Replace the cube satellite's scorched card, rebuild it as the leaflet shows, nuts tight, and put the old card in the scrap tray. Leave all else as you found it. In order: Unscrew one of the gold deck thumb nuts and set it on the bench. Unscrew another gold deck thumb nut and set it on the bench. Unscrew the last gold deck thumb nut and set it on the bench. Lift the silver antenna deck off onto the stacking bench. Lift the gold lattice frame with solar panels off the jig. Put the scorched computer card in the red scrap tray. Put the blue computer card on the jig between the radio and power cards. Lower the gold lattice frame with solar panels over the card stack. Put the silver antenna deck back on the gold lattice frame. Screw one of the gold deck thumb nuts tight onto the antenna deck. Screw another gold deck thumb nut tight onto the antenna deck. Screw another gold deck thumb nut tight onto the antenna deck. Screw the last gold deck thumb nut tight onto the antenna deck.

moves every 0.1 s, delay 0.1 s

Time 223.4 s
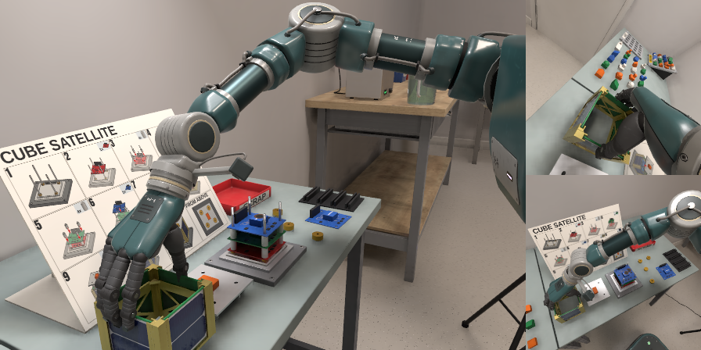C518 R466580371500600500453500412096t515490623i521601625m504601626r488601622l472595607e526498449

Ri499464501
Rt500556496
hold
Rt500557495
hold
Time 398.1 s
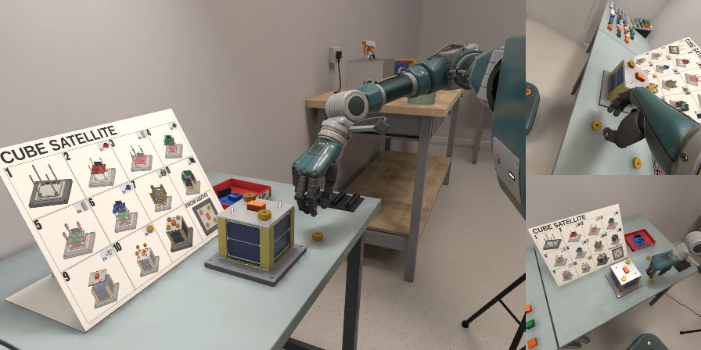C518 R530585457500600500432500427030t514524624i524569626m507569625r490540566l479539560e617515508

R501520499500491500500e489499502
R502509499e495498501
hold
hold
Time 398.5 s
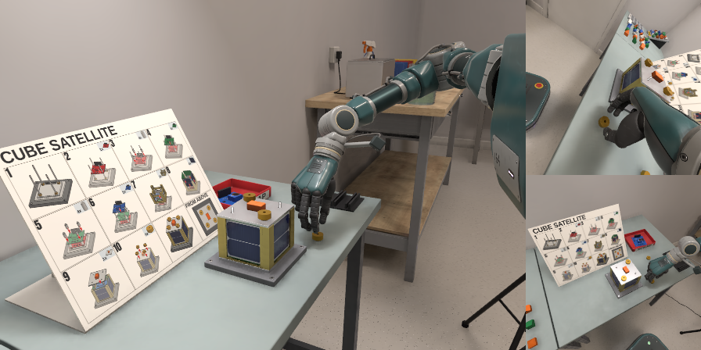C518 R531592457500600500442500419030t514524624i524569626m507569625r490540566l479539560e612515509

hold
hold
R500506498
R500513497t501502500i500496500m500497500
R501516497t501504500i500494500m500495500
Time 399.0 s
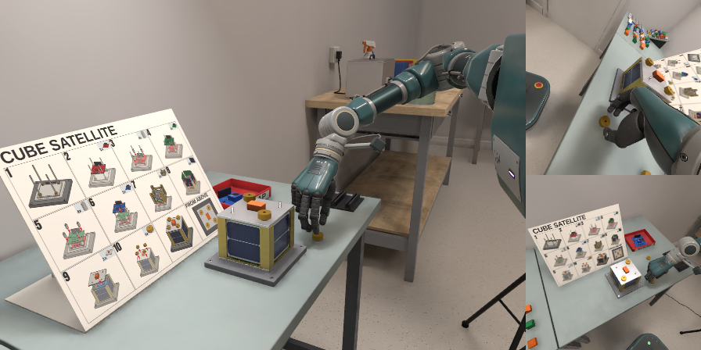C518 R531594457500600500442500419029t514525624i524569626m507569625r490540566l479539560e612515509

R501514498i500494500m500495500
R501508498t500503501i500495500m500495500
Rt500503501i500498500m500495500
R501500499t500501499i499497499m500499499
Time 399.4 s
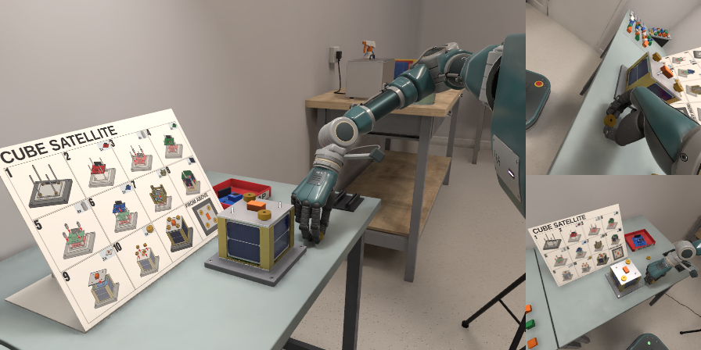C518 R530599456500600500442500419020t515528625i524563626m507563625r490540566l479539560e609516509

R501498499t501506498i499495499m500499499r500501498l500500498
R500488499500497500500t501511497i499493498m499497498r500500497
R499474498500491500500t501513496m499495498r500500497l501500497
R497460497501480500500t501513496i498491497m500494498r500500497
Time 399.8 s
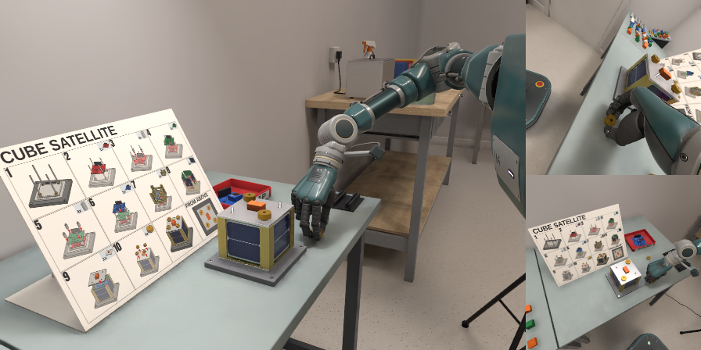C518 R530596456500600500444500417017t515529624i524562626m506561624r490540564l479539558e610516509

R493451494501470500500t502513496i498490497r500500497l501501497
R486448490500462500500r500500497e464483499
R479450486500458500500r500500497l500500498e445479495
R470457482500455500500r500501497l500500498e431478489
